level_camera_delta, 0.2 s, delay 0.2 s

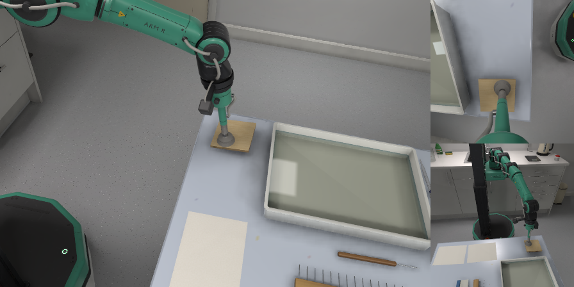R 84 664 654, 20 98 1, -96 19 19, 0. Camera 677, 6 72 69, 100 -9 0

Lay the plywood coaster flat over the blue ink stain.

R499510500501500499500
